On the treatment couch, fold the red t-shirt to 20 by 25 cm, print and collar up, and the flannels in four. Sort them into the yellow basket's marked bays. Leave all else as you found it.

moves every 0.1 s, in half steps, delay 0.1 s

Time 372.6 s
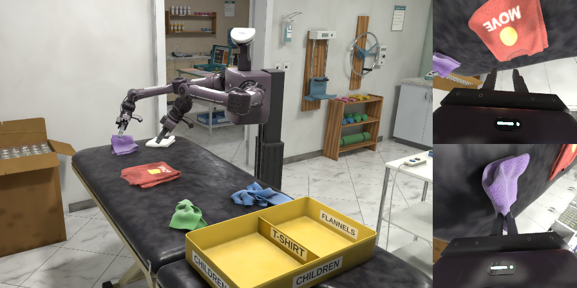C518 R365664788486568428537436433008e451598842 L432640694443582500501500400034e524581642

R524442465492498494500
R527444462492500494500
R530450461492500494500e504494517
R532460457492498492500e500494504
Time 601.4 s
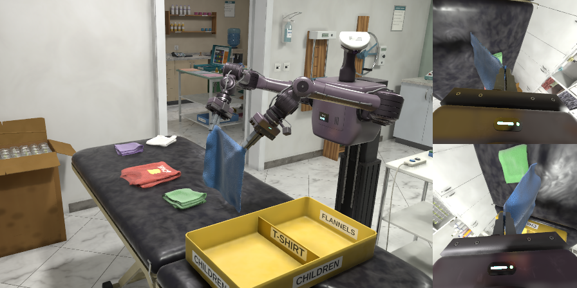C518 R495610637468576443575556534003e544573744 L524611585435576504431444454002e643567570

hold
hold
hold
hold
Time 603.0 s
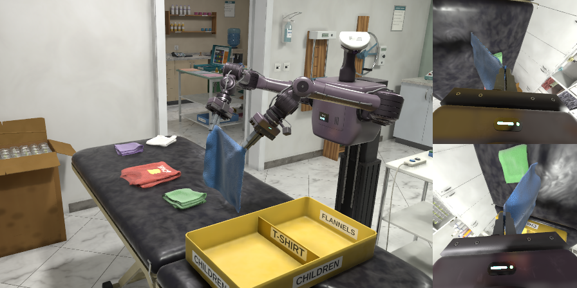C518 R495610637468576443575556534003e544573744 L524611585435576504431444454002e643567570

hold
R518510510 L518504508
R535524519 L536510518
R555530530497502501500 L555516530497498501500
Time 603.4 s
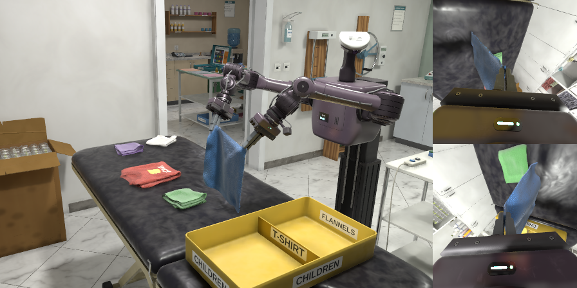C518 R496612637469576444575556534003e544573745 L526611586435576504431444454002e644567569

R570530539e509518554 L568522538497498503500e545510482
R577528544498500504500e514514558 L576524541498500506500e554512482
R577522544497498507500 L578522542498500506500
R576522541497498507500 L576522541498500506500
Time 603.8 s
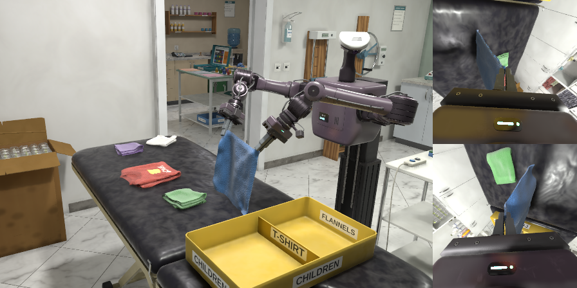C518 R510618645467575443574558533003e546577757 L539616593433575502433441455002e655570565

R572524540496500505500 L572524540498500506500
R556524533497500503500 L556524531498500504500
R536520522 L537522520497500501500
R518512510499500502500 L518514510497500501500
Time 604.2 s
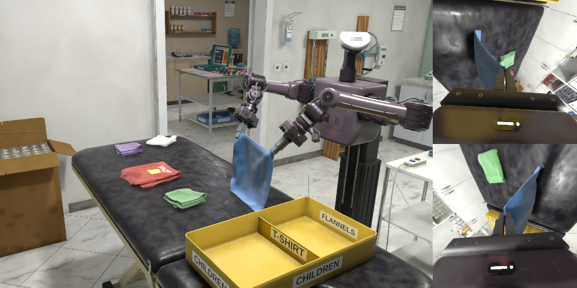C518 R525623653464572440572562531003e550581768 L554621601430572500436438456002e666574562

hold
hold
R502498501
hold
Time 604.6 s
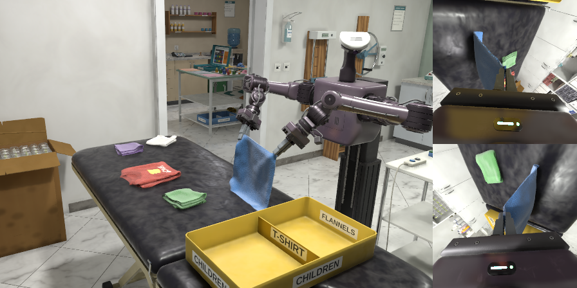C518 R527625654463571440571563531003e551582770 L556623602430572500436437456002e667575562

hold
hold
L502498501
hold
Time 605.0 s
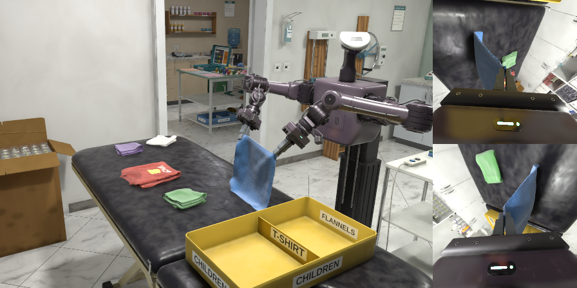C518 R527625654463571440571563531003e551582770 L556623603430571500436437456002e667575562

hold
hold
hold
hold
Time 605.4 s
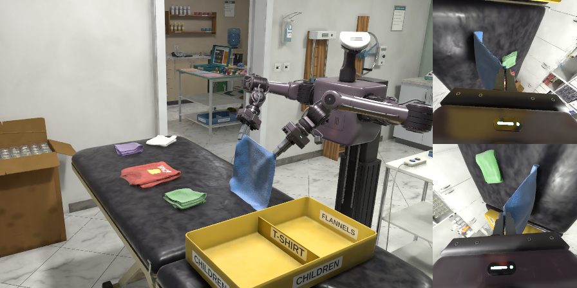C518 R527625654463571440571563531003e551582770 L556623603430571500436437456002e667575562

R515478511505500493500 L516480509505500493500
R531458520508498486500 L531458518509500484500
R545446526513498480500 L546446524512498477500e492460508
R556446533516500472500e500450485 L556448531516498472500
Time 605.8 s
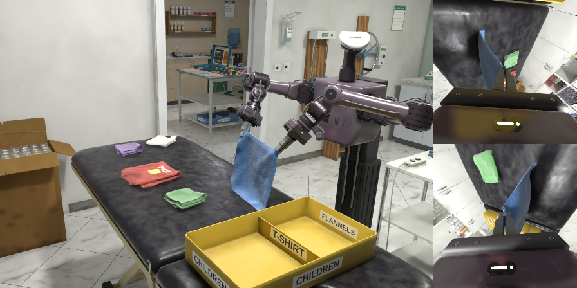C518 R530621656467575442574558533003e551580769 L559619604434575503432442454002e667573563

R559456534518500469500e505444489 L560458532517500470500
R559472534518500469500e509446493 L560472532518500469500e497460512
R560482532518500469500e511452496 L558482532518500469500e502452516
R558488532517500470500e512458497 L556488531515500470500e504456515
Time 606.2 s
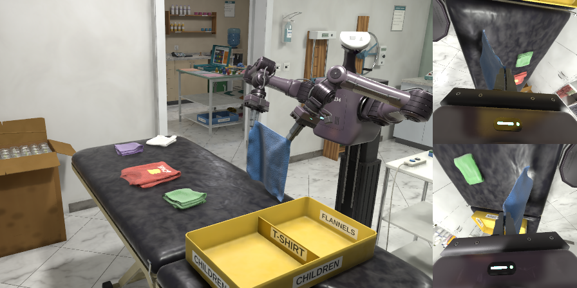C518 R542612663485587452584536539003e552569768 L571610611451587512423464448002e667564565

R545492526513500475500e510470498 L547492527513500475500e502470512
R531496520510500482500e506482496 L533496519510500482500e499482508
R518498510 L518500510
R507500503502500496500
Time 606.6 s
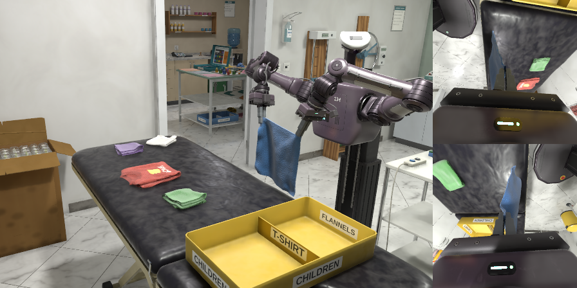C518 R552610669501592461589517542003e554562768 L581608617468592521418484445002e668557567

hold
L502498501
hold
hold
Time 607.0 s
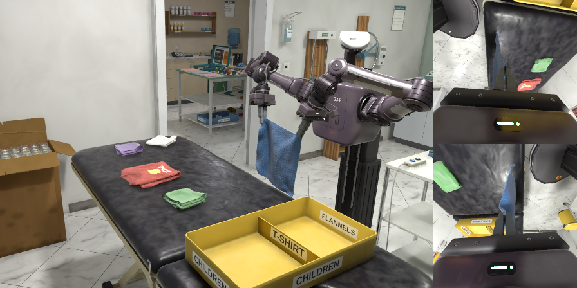C518 R552610669502593462590515542003e554562768 L581608617468592522418485445002e668557567

R499498502 L502498501
L500498500
hold
R502500501
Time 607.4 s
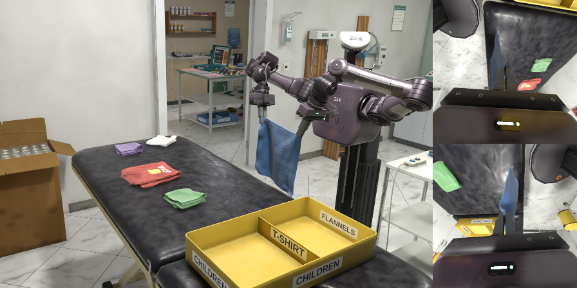C518 R552610669502592462590515542003e554562768 L581608617468592522418485445002e668557567

hold
hold
hold
hold
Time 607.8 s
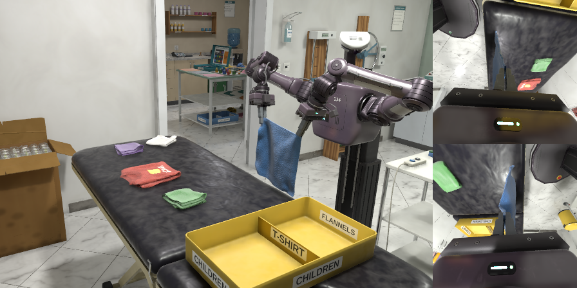C518 R552610669502592462590515542003e554562768 L581608617468592522418485445002e668557567

hold
hold
hold
hold
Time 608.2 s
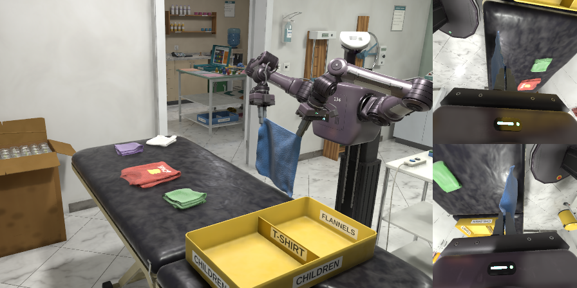C518 R552610669502592462590515542003e554562768 L581608617468592522418485445002e668557567

hold
hold
hold
hold
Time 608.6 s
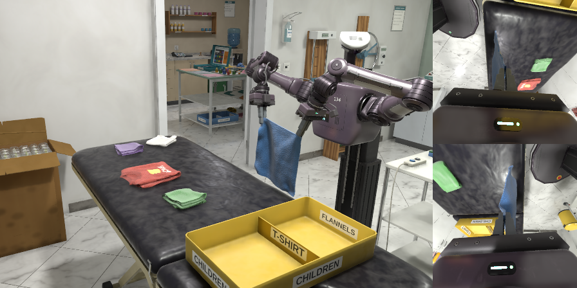C518 R552610669502592462590515542003e554562768 L581608617468592522418485445002e668557567

hold
hold
hold
hold
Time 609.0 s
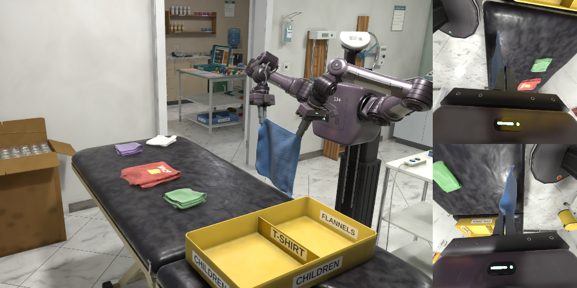C518 R552610669502592462590515542003e554562768 L581608617468592522418485445002e668557567

hold
hold
hold
hold
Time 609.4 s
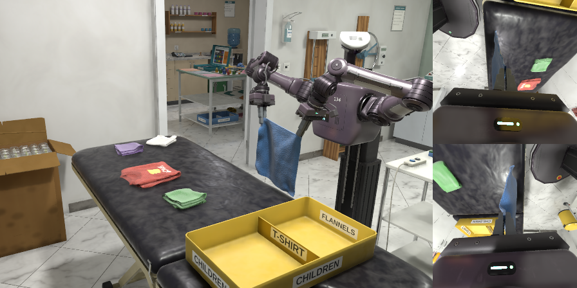C518 R552610669502592462590515542003e554562768 L581608617468592522418485445002e668557567

hold
hold
hold
hold
